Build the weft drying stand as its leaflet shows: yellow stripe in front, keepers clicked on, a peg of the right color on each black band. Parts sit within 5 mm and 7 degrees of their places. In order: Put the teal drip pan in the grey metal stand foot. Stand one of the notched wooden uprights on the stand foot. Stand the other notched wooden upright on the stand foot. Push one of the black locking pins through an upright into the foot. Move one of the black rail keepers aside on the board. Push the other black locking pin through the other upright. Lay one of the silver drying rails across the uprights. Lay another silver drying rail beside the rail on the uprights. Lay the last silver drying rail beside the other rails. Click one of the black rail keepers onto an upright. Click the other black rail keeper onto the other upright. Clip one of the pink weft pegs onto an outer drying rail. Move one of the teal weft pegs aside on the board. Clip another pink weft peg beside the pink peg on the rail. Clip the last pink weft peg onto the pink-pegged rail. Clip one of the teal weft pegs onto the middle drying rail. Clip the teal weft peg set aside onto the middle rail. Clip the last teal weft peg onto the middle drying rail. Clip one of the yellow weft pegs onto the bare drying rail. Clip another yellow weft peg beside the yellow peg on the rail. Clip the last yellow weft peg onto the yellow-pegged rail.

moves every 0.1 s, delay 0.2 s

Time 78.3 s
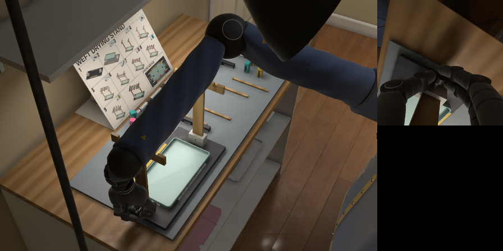C546 R458819459509598516401507510010t500480677i515506676m485518679e527691512

Rt500497500i500512502m500503500
Rt500499500i500511502m500502500
Rt500501500
Ri500504501
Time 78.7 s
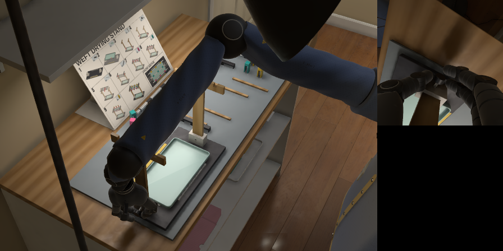C546 R458819459509598516401507510022t500475677i515517677m485522678e527691512

Rt500501500
hold
Ri500501500
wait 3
R501499500
hold
hold
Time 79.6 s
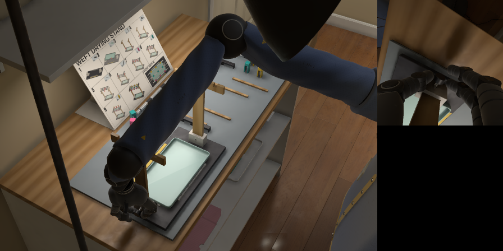C546 R458819460509598516401507510024t500476677i515522678m485523678e527691512

R501499499
hold
R500499497
R499500495
R498500494
R498499494
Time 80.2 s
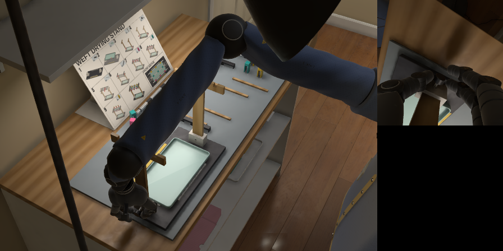C546 R458819459509598516401507510024t500476677i515522678m485523678e526692511

R498498495
R498498495
R498499494
R498499494
